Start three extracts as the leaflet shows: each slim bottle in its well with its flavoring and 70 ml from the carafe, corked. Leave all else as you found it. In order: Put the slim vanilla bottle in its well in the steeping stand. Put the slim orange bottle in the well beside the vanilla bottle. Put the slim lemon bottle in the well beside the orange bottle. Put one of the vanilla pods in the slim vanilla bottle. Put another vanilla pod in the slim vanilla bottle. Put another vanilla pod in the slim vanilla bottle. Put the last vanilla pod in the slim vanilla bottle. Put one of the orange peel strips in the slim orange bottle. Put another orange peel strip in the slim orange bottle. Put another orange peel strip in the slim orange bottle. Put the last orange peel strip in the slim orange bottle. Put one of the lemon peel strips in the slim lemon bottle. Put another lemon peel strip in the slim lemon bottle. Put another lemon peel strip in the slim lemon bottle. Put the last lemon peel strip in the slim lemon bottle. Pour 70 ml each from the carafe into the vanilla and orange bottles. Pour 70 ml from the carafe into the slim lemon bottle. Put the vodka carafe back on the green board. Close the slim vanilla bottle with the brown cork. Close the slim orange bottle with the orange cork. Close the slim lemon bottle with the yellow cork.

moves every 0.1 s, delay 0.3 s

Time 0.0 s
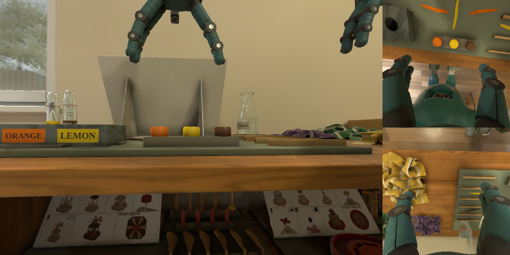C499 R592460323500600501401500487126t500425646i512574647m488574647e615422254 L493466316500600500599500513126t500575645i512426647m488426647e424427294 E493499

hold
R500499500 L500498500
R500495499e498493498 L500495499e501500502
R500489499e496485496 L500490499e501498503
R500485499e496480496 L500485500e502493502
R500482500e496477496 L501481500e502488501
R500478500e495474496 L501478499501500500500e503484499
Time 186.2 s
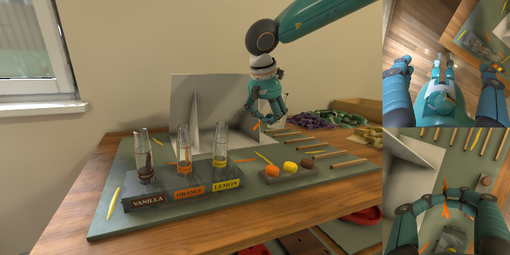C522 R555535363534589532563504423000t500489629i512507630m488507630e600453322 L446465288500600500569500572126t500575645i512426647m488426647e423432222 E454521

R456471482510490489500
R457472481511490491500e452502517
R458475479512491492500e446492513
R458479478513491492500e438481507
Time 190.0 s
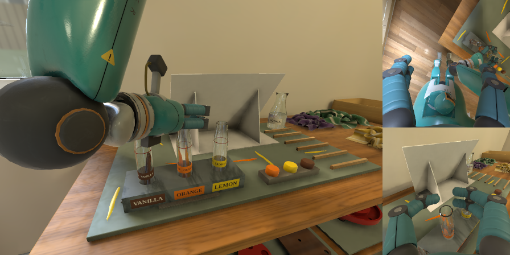C522 R500523332543522588590501456021t500480630i512519631m488518631e499445308 L446465288500600500569500572126t500575645i512426647m488426647e423433222 E454521

R501491513494506513500
R504493519494507514500
R506497525494508514500
R508501528493508514500
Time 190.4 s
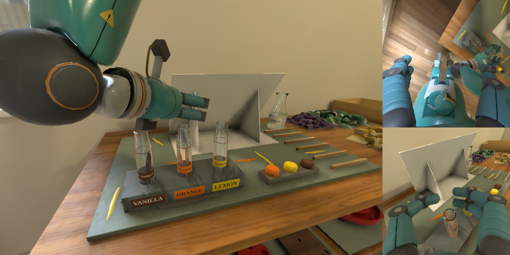C522 R500519336545536582585512449021t500480630i512519631m488518631e507438312 L446465288500600500569500572126t500575645i512426647m488426647e423433222 E454521

R509505530493509514500
R511507530493509514500
R512510529492508514500e544506521
R514512528492508514500e547511521
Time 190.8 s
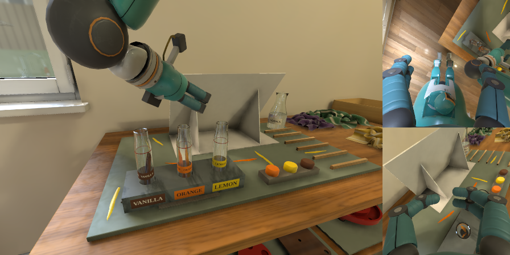C522 R503520346545551573575522438021t500480630i512519631m488518631e523434321 L446465288500600500569500572126t500575645i512426647m488426647e423433222 E454521

R516514526492508514500e548516519
R516515522492508514500e545516515
R517516519491508514500e541511509
R518518515490507513500
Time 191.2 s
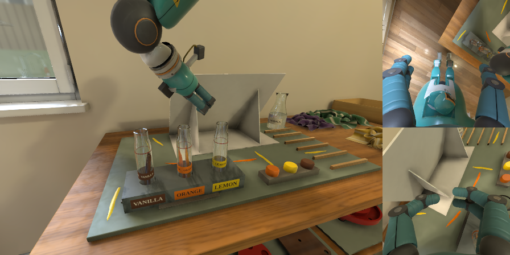C522 R509525358541568560561528426021t500480630i512519631m488518631e542439329 L446466288500600500569500572126t500575645i512426647m488426647e423433222 E454521

R519518510490507513500
R521521507490507513500
R522521504489507513500
R523522501488507513500
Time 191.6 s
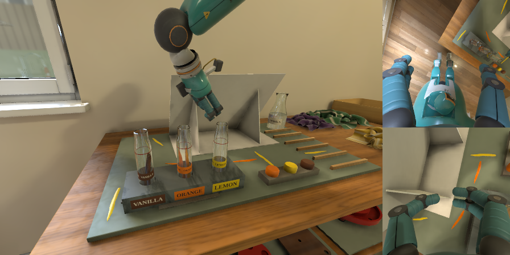C522 R517534364532583545546527416021t500480630i512519631m488518631e559443332 L446466288500600500569500572126t500575645i512426647m488426647e423433222 E454521

R524522497488507512500
R525523494488507511500
R526524492488507511500
R527525490487507511500
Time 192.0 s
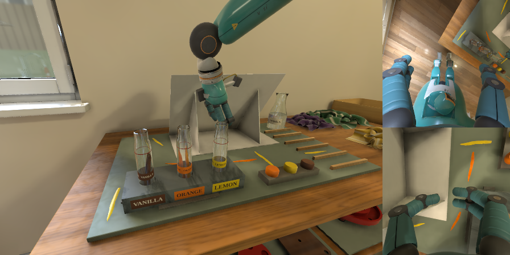C522 R526543364519594527532520407021t500480630i512519631m488518631e575447331 L446466288500600500569500572126t500575645i512426647m488426647e423433222 E454521

R526524489488506509500
R522521490490505508500
R515515492493504505500
R510510495495503503500
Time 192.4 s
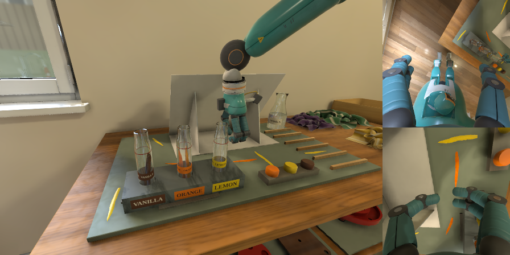C522 R537554360506600508520506402021t500480630i512519631m488518631e587451328 L446466288500600500569500572126t500575645i512426647m488426647e423433222 E454521

hold
R501501499
hold
R500500500
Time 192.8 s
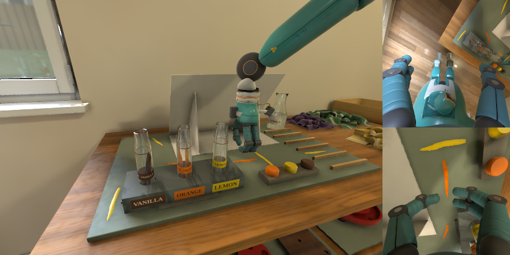C522 R542559357501600500515500401021t500480630i512519631m488518631e591453327 L446466288500600500569500572126t500575645i512426647m488426647e423433222 E454521

R500501500
R500505500
R501509500
R501515500
R501521500500501501500
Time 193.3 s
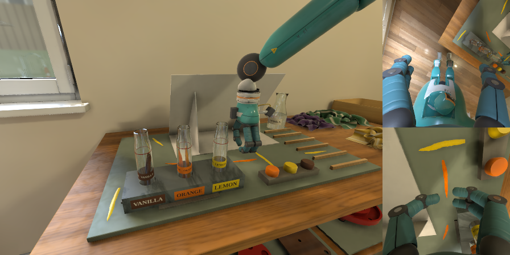C522 R542560357501600500515500401021t500480630i512519631m488518631e590453328 L446466288500600500569500572126t500575645i512426647m488426647e423433222 E454521

R501522500
R501518499
R500512500
R500507500
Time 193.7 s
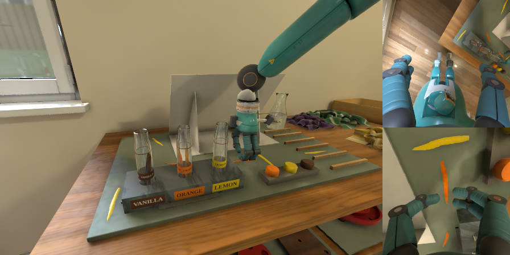C522 R543568357500600500514500401021t500480630i512519631m488518631e587456330 L446466288500600500569500572126t500575645i512426647m488426647e423433222 E454521

R500503500
hold
hold
Rt500506500i500495500m500495500
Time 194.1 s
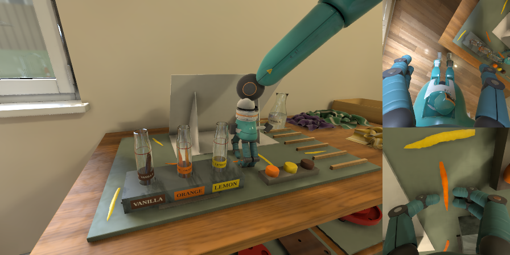C522 R543571357500600500514500401021t500480630i512519631m488518631e586458331 L446466288500600500569500572126t500575645i512426647m488426647e423433222 E454521

hold
Ri500495500m500495500
Rt500503500i500495500m500495500
Rt500503500i500495500m500495500
Ri500495500m500495500
Rt500503500i500495500m500495500
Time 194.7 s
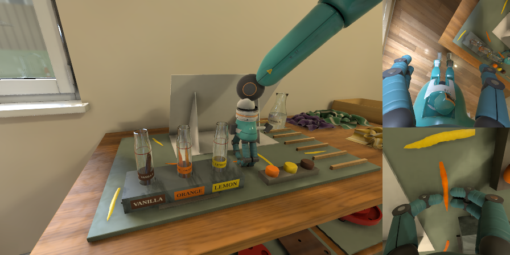C522 R543571357500600500515500401011t500486629i512514631m488513630e586458331 L446466288500600500569500572126t500575645i512426647m488426647e423433222 E454521

Rt500503500i500495500m500495500
Rt500504500i500496500m500496500
Rt500500499i500500499m500500499
Rt500502498i500499498m500499498
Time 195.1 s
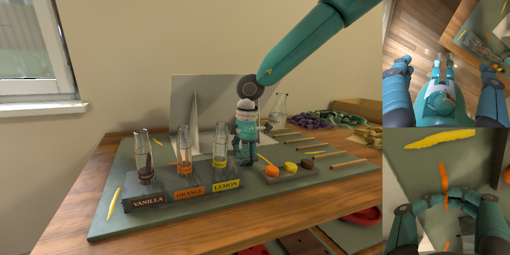C522 R543571357500600500514500401002t500489629i512508630m488508630e586458331 L446466288500600500569500572126t500575645i512426647m488426647e423433222 E454521

Ri500498498m500498498
R500499500
R500495500m500498500
R500491500
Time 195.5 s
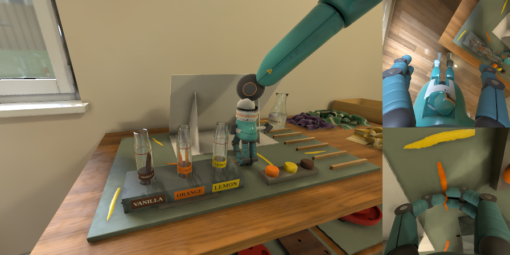C522 R543571357500600500514500401001t500489629i512507630m488507630e586458331 L446466288500600500569500572126t500575645i512426647m488426647e423433222 E454521

R500487500
R500489500
R500495500
hold
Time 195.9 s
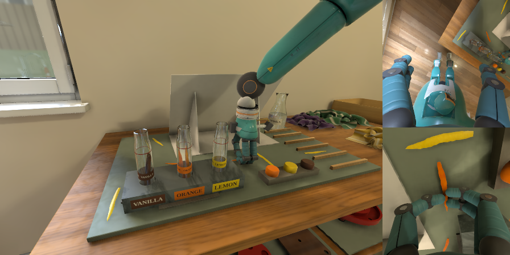C522 R543569357500600500514500401000t500489629i512507630m488507630e587456330 L446466288500600500569500572126t500575645i512426647m488426647e423433222 E454521

R500500500
hold
R500498500499500501500
R499493499498499502500
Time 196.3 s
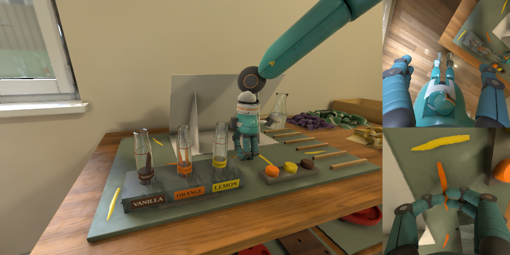C522 R543567357500600500514500401000t500489629i512507630m488507630e588456329 L446466288500600500569500572126t500575645i512426647m488426647e423433222 E454521

R498486498496497504500
R495477497494495507500
R493470495492493509500
R490466492490492511500
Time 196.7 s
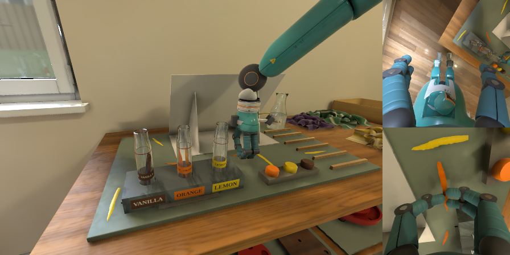C522 R542563356497600497516497401000t500489629i512507630m488507630e590455328 L446466288500600500569500572126t500575645i512426647m488426647e423433222 E454521

R487466491489491512500
R485467490489491512500
R483467489489491513500
R482467488489492513500
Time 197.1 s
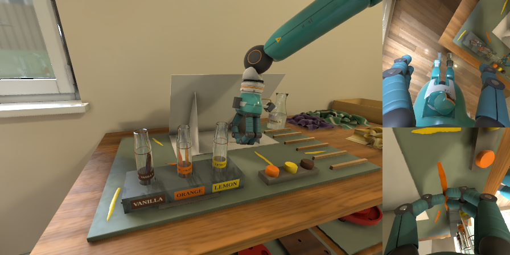C522 R538549353482597482529488405000t500489629i512507630m488507630e596452324 L446466288500600500569500572126t500575645i512426647m488426647e423433222 E454521

R481468487489492513500
R479469487490492513500
R478470488490492514500
R478471487489493514500
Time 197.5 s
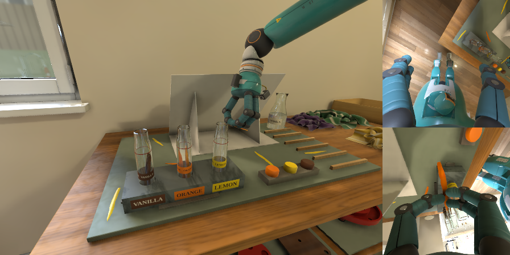C522 R529535347468588465543480412000t500489629i512507630m488507630e598451323 L446466288500600500569500572126t500575645i512426647m488426647e423433222 E454521

R478473487489493514500
R479475487490493514500
R478478486490494515500
R479482486491495516500e492501505
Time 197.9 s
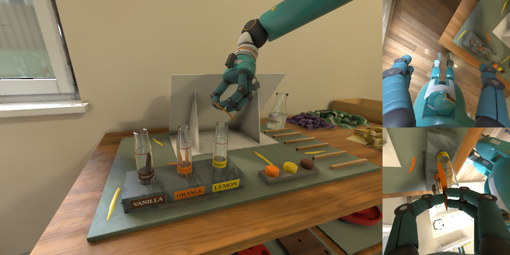C522 R519522342456573448557478421000t500489629i512507630m488507630e595451324 L446466288500600500569500572126t500575645i512426647m488426647e423433222 E454521

R479487486491496516500
R479491486492496516500
R480496485492496517500
R480501485492497518500
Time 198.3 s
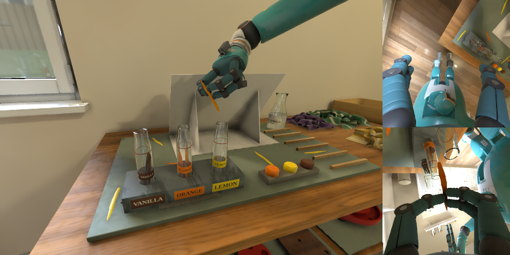C522 R510513335446554436568483429000t500489629i512507630m488507630e592452327 L446466288500600500569500572126t500575645i512426647m488426647e423433222 E454521

R481504486493498517500
R483505488494498514500i500498499m500497498
R487505491495499511500
R492504494497499508500
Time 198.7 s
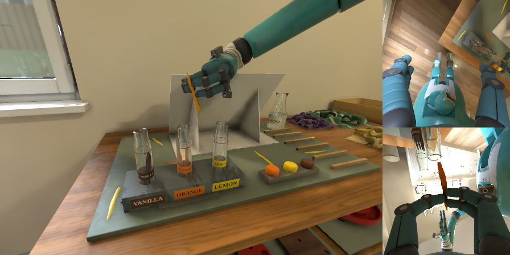C522 R501512329438532428574494433000t500489629i512507630m488507630e587457330 L446465288500600500569500572126t500575645i512426647m488426647e423433222 E454521

R496502496
R498501498499500501500
hold
hold
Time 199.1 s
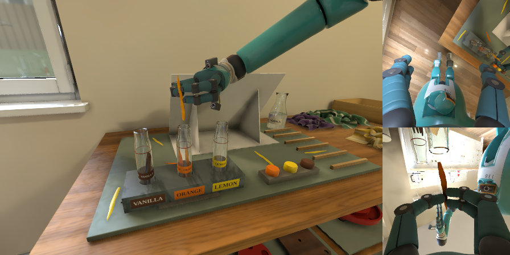C522 R496513326437521426576500435000t500489629i512507630m488506630e584461332 L446465288500600500569500572126t500575645i512426647m488426647e423433222 E454521

hold
R501502500
R501505500
R501510501
R501514501
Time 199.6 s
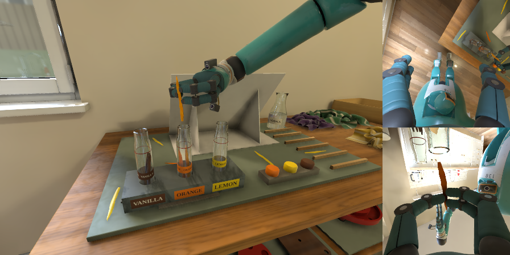C522 R496514326436520426576499435000t500489629i512507630m488506630e584461332 L446465288500600500569500572126t500575645i512426647m488426647e423433222 E454521

R501517501
R501517501
R501513501e494504502
R500507501t500502499i500498500m500498499
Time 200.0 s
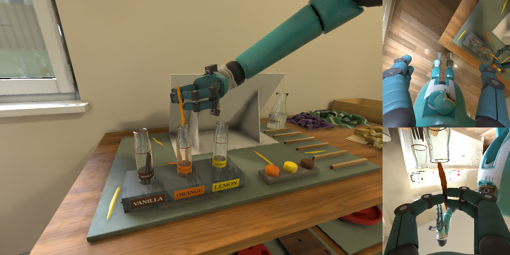C522 R497518326437521426576499435000t500489629i512507630m488506630e582464333 L446465288500600500569500572126t500575645i512426647m488426647e423433222 E454521

R500503501t500501500i500499500m500499500
Rt500499500i500501500m500501500
Rt500498500i500503500m500502500
Rt500496500i500504500m500504500
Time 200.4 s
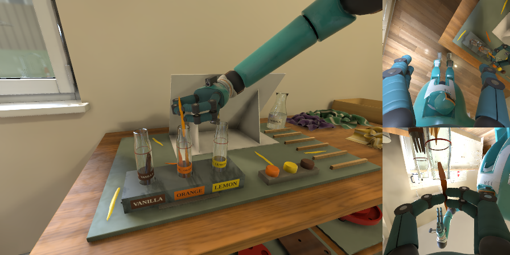C522 R497523326437521425576499435000t500489629i512507631m488506630e580466333 L446466288500600500569500572126t500575645i512426647m488426647e423433222 E454521

Rt500495500i500506500m500506500
Rt500493500i500509500m500510500
hold
hold
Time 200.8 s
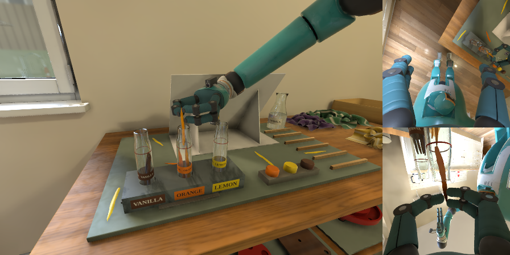C522 R497524326437521426576499435006t500486629i512510631m488509630e581466333 L446466288500600500569500572126t500575645i512426647m488426647e423433222 E454521

hold
hold
hold
hold
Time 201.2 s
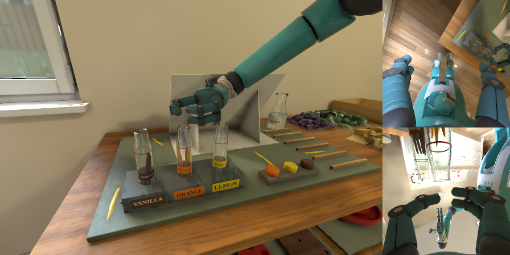C522 R497524326437521426576499435021t500480629i512518631m488518630e581466333 L446466288500600500569500572126t500575645i512426647m488426647e423433222 E454521

hold
R502495502502500501500
R505489505504499501500
R511479510507498502500
R515470514509497502500
R519461516512496503500
R521456516515496503500
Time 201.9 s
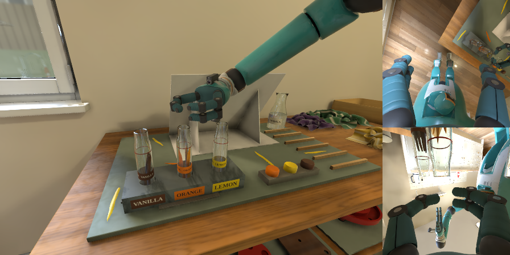C522 R499520328437523426577503436021t500480629i512518631m488518630e583463332 L446466288500600500569500572126t500575645i512426647m488426647e423433222 E454521

R521454513516495503500
R521453509516494503500
R520455505517493503500
R518458501517492503500
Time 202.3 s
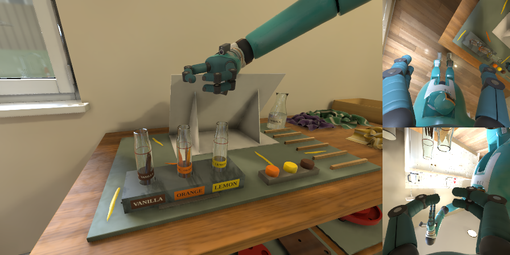C522 R507503335440535428579518442021t500480629i512518631m488518630e592454327 L446466288500600500569500572126t500575645i512426647m488426647e423433222 E454521

R516461497517491503500
R515463494516491503500
R513466491516491503500
R511469488516490502500
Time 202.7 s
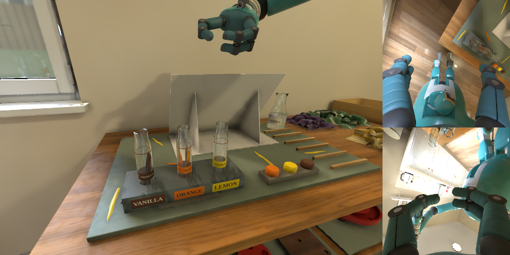C522 R516484336445550433584535458021t500480629i512518631m488518630e599448321 L446466288500600500569500572126t500575645i512426647m488426647e423433222 E454521

R509475486515490502500
R507479486515489503500
R505485486515489504500
R502491486514489504500
